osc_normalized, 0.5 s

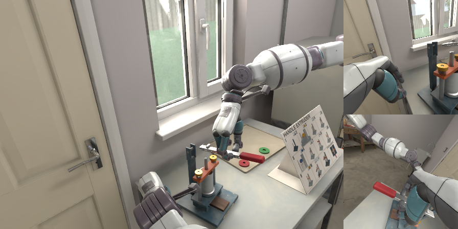R 630 -283 223, -17 11 -98, 44 90 3, 3, tips 23 41 133, 27 75 135, 9 55 79. L 834 -164 117, 0 -48 -88, -79 54 -30, 20, tips 22 -38 153, 30 -78 154, 6 -78 155. Base. Camera 575 329 663, 34 -84 -42, -94 -33 -9

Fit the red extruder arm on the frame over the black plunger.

[0.044, 0.127, -0.016, 0.001, 0.012, 0.129, 1.00, 0.008, 0.004, -0.003, 0.000, 0.000, 0.000, 0.000, 0.006, -0.006, 0.000, 0.000, 0.000, 0.000, 0.000, 0.000, 0.67, 0.000, 0.000, 0.000, 0.000, 0.000, 0.000, 0.000, 0.000, 0.000, 0.000, 0.000, 0.000]
